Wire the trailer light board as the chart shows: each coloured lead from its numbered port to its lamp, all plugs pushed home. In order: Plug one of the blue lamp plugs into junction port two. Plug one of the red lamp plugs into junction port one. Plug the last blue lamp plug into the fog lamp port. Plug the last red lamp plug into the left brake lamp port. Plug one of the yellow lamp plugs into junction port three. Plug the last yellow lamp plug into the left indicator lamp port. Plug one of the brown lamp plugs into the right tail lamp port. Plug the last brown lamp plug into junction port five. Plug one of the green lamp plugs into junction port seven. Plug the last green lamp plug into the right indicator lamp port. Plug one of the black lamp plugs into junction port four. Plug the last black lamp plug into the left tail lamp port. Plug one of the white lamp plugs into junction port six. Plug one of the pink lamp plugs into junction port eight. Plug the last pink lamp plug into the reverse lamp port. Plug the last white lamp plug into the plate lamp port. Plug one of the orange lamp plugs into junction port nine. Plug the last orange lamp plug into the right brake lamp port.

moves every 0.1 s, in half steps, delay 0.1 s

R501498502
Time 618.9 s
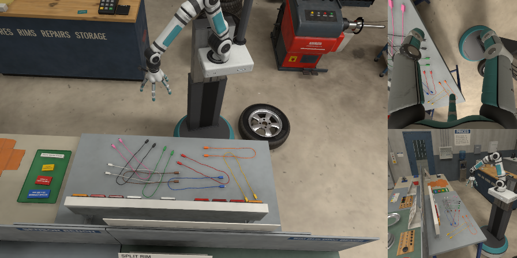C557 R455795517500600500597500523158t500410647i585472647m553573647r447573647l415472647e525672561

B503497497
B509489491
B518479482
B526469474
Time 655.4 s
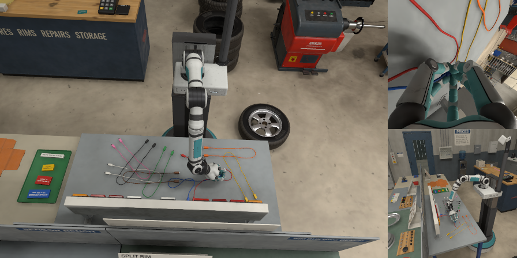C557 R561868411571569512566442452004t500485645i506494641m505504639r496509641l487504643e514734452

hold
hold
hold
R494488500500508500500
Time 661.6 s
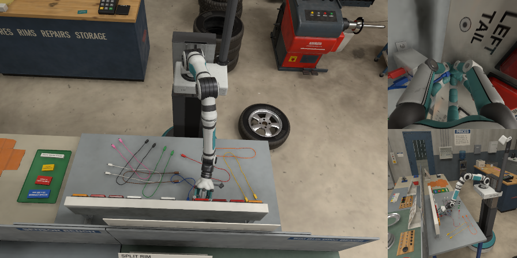C557 R526847356485551415435430470004t500484645i506493640m505503639r497509641l487505643e525726456

R496498493500500500500
R496498498
R495498504502500499500
R496496508504500499500
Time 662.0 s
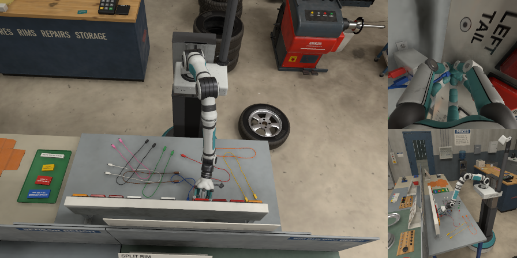C557 R526847356485552416435431469005t500484645i506493641m505503639r497509641l488505642e525725456

hold
hold
R497496503t500519488i483509486m489488488r510482486l523499484
R497496500t500507497i494503496m496496497r504494496l509500496
R497494500t500499500i501500500m500501500r500501500l499500500
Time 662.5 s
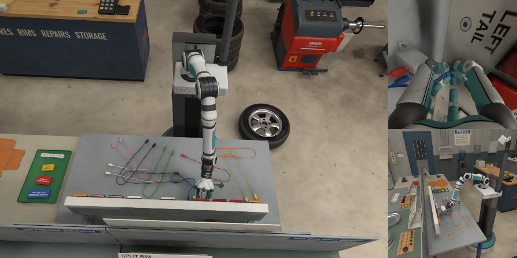C557 R526847356485553416435431468005t500484645i506493641m505503639r497509642l487505643e525724456

R496492501
R497490503t500500499m500501499r500500499
R498488507t500503499m499499500r501498499l503500499
R498486513t500502499i501501500m500501500r500499499l501500499
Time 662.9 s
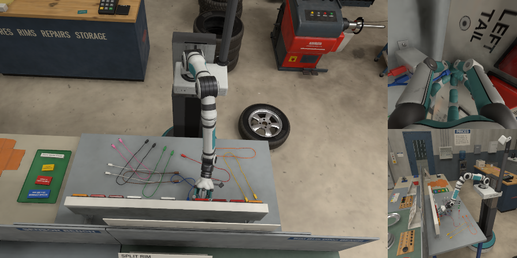C557 R526846357485553416435431468010t500480647i508492641m506504640r496512643l484504644e525723457

R497486521t500498498i505500500m503505500r498502499l497498499
R499486533500504500500t500493498i512499503m507512503r492508502l491494501
R501484541500508500500t500487499i517498504m510517505r489511503l487490502
R504480554502512499500t500489501i517498504m509516505r488512504l487489503
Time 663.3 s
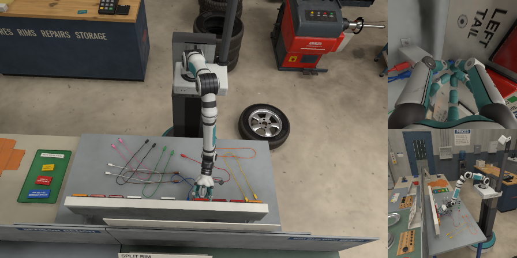C557 R526843362484553417434431469023t500476645i515491643m511512642r492516643l480501644e527718459

R504478570503518500500i512499502m507511503
R503478584503526500500i507500501m504507502r495505501l495495501
R501482588504532499500i504500501
R499490585504534499500
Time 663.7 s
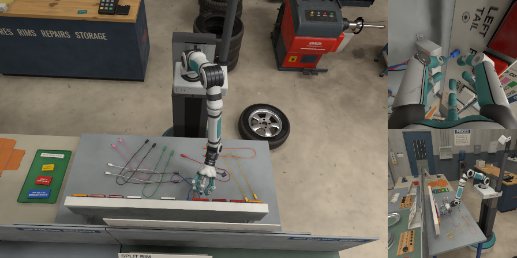C557 R527839378471555421430432479048t500467646i529490646m519525646r482526646l469491646e533710466

R494498579502536499500
R490502572502536499500
R488506566503536500500
R485510560503538500500
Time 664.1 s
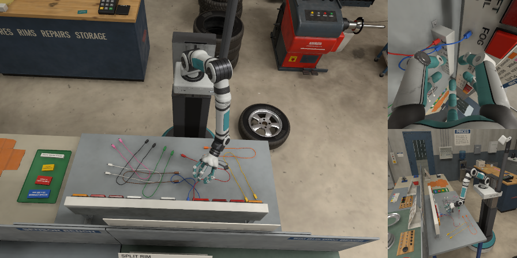C557 R525839395453556432425433497049t500467646i531490646m519526646r481527646l468490646e540708470

R485514557503538497500
R484516553503536497500
R483516551502536499500
R483516548502536499500
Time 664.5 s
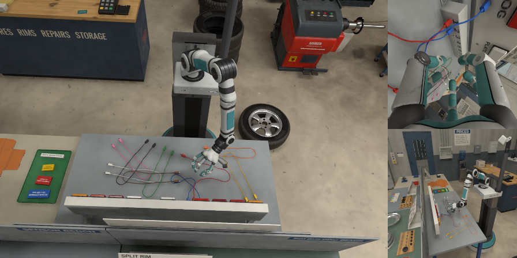C557 R521842407437558449426434516049t500467646i531490646m519526646r481527646l468490646e545710470

R482516547502536499500
R482518547503536497500
R482518547500536497500
R482520547500536497500
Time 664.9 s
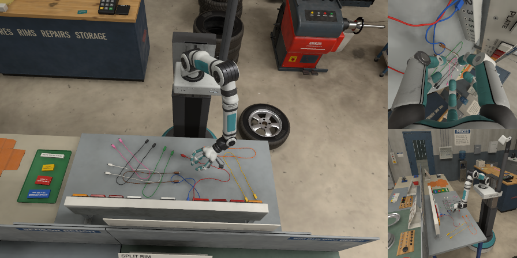C557 R518846418426560468432435535049t500467646i531490646m519526646r481527646l468490646e546714469

R482520547502536499500
R481518545500536497500
R479520547502536496500
R479520547500536497500
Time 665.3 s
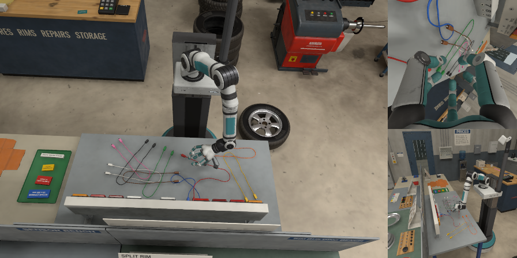C557 R514851428422561489443436552049t500467646i531490646m519526646r481527646l468490646e546718467

R481520545500536497500
R479522547500536497500
R479522547500536497500
R480522541500532497500
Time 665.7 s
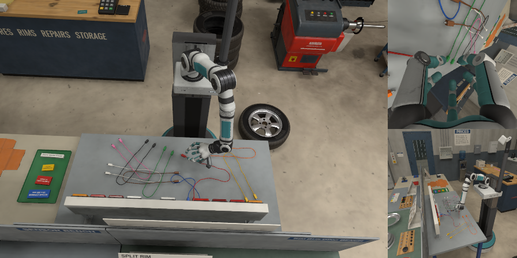C557 R510856439423563511458437566049t500467646i531490646m519526646r481527646l468490646e543722463

R482520534500528497500
R484518527500524497500
R484516519499518498500
R492510509
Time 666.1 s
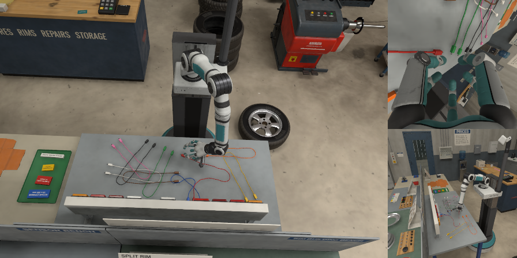C557 R506861446428564527472437573049t500467646i531490646m519526646r481527646l468490646e539725460

hold
hold
R497498503
R494500502500502500500
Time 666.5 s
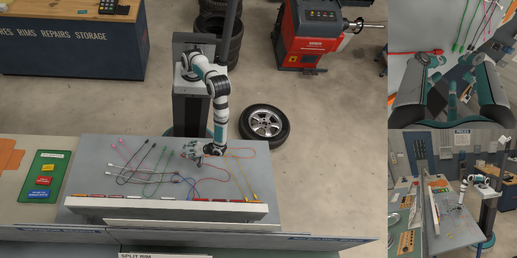C557 R506862447428564528473438574049t500467646i531490646m519526646r481527646l468490646e539725460

R486508502500504500500
R477518504500504500500
R471532506500506500500
R468542506499506498500
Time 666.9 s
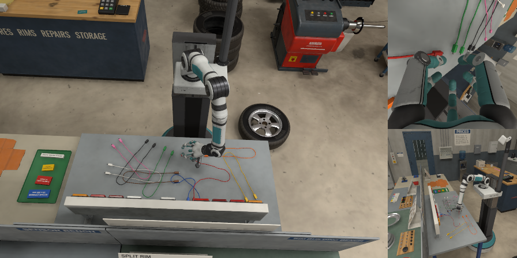C557 R503865447429564530475438574049t500467646i531490646m519526646r481527646l468490646e536729458

R475542505499504498500
R487536503500502500500t500501500i499501500m499499500r500499500l501500500
R494526502i497501499m499498499r501498499l503501499
R497518503t500508497i488504495m493490495r507490495l512504495
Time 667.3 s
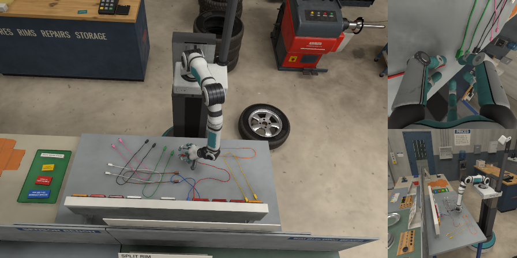C557 R499874448430564532478438575049t500467646i531490646m519526646r481526646l469490646e534737455

R500512500t500502500i498500500m499499500r501498500l502500500
R500508500t500504501i498501502m498498502r502498502l502500502
R501506502t500505502i497501503m498498503r502498503l503501503
R501504502t500508501i492503501m495493501r505494501l507502501
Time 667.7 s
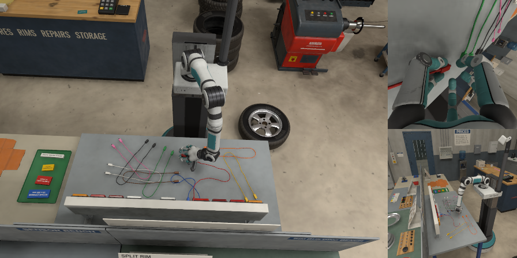C557 R499877447430564532477438575039t500473646i526492646m516522646r484522646l475493646e534739454

R500504503t500510500i490503500m494491500r506491500l509502500
Rt500504500i494502500m497495500r503495500l501499500
R498500501t500498500i494502500m497495500r503495500
R498498501t500506497i492502496m495494496r505494496l510500496
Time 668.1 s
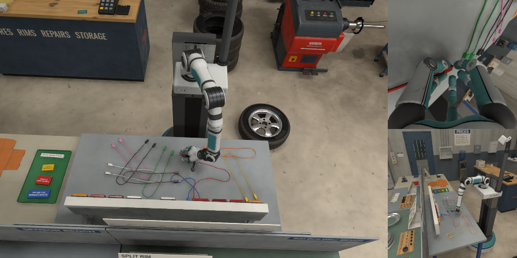C557 R499877447430564532477438575022t500480647i517495647m511515647r489515647l479496647e535739454

R498494501t500517491i480507486m487483487r513483487l524504487
R498486501t500526485i472509477m482476477r518476477l533508478
R495468504m486480481r514481481l531504478
R494454505i480509483r514481482l530500480
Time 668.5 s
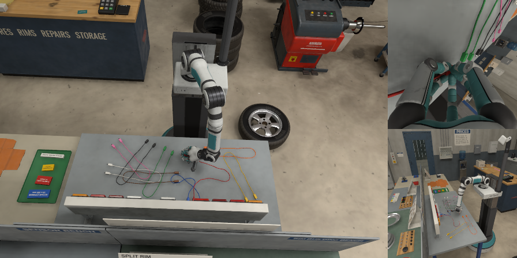C557 R499875447430564532477438575005t500484645i506495641m505506641r494508642l484503644e534736455

R493454504t500518488i483509486m489486487r512483485l526499483
R493460504t500516490i485508489m490489490r510486488l523498486
R497476503
R498492501m490488489
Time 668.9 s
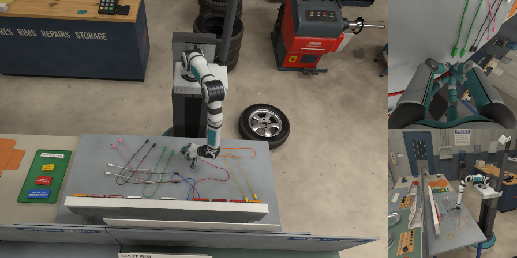C557 R498866448430564532477438575005t500484645i506495642m505505641r495508642l485503644e533728457

hold
hold
R504486505500494500500
R512476505500484500500
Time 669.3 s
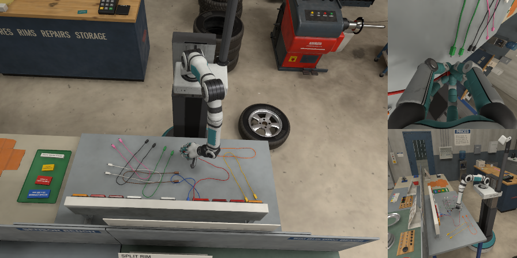C557 R498865448429564531476438574005t500484645i506495642m505505641r495508642l484503644e534727457

R524470503501476502500
R533466501500472503500
R540464498500468503500
R544466496501466502500
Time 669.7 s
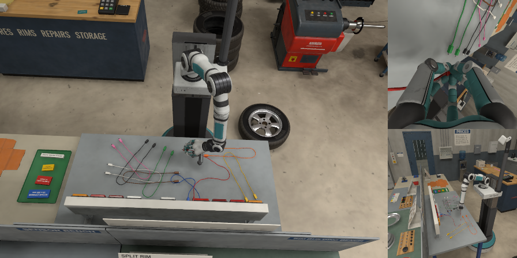C557 R506858447424563515462437568005t500484645i506495642m505505641r495508642l484503644e542721463

R546468495501464502500
R546470492500464503500
R546472490500466503500
R548472485500466503500
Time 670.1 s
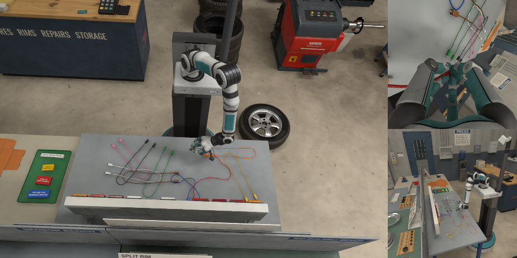C557 R517852445421561494446436555005t500484645i506495642m505505641r495508642l485503644e551715471

R548474485500466503500
R548474483500466503500
R547476481500464503500
R547476478498464501500
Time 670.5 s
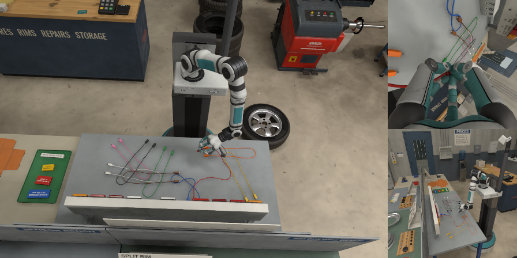C557 R528846440424560473435435538005t500484645i506495642m505505641r495508642l485503644e557711478

R547478475498464501500
R548480473497464503500
R547482468497466503500
R547482465498466501500
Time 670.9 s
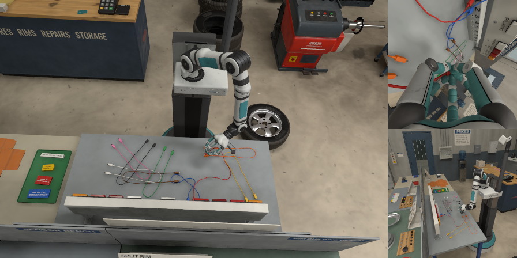C557 R539842433433558453428434520005t500484645i506495642m505505641r495508642l485503644e560708483

R547484460498464501500
R546486455498464501500
R545488451497464500500t500519488i482509485m488485486r512483485l527499483
R544488444497464500500t500521486i479510482m486483483r514480482l530500479
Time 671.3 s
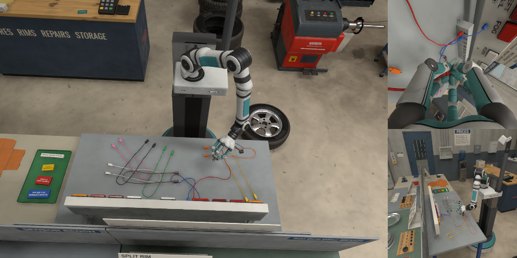C557 R551839422448557436426433501005t500484645i506495642m505505641r495508642l485503644e560707485

R542492438497466503500t500524484i477511479m485481480r515478479l532500476
R541496431496466501500
R539498422497468500500r515478478l532500476
R534500416497470500500
